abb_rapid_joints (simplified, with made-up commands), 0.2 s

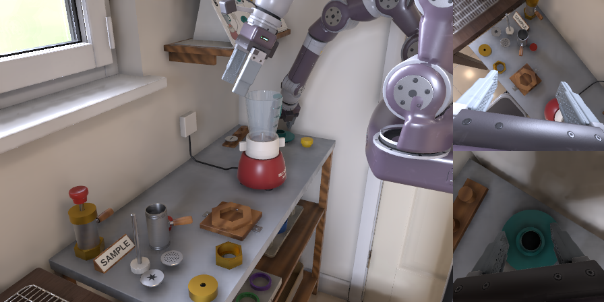R joints 18 39 58 57 88 -15 118, 521 -400 50, 33 -38 -86, -74 -67 1, 68. L joints -11 -6 17 117 -33 39 -106, 419 194 369, 35 28 -89, 63 -77 1, 94. Torso joints 735. Base. Camera 63 918 575, 42 -81 -41, -89 -46 -2
T_ROB_R: MoveAbsJ [18.2,38.6,57.5,57.5,88.0,-14.9,118.2], v10, fine, tool0;
T_ROB_R: g_MoveTo 67.8;
T_ROB_L: MoveAbsJ [-11.5,-6.0,16.7,116.6,-32.9,39.4,-105.6], v10, fine, tool0;
T_ROB_L: g_MoveTo 94.0;
Set_torso [734.6];
Set_base [0.0,0.0,0.0];

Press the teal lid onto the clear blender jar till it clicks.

T_ROB_R: MoveAbsJ [18.2,40.5,59.3,54.1,86.5,-14.9,119.8], v80, fine, tool0;
T_ROB_L: MoveAbsJ [-11.5,-6.1,16.7,116.7,-33.0,39.4,-105.6], v10, fine, tool0;
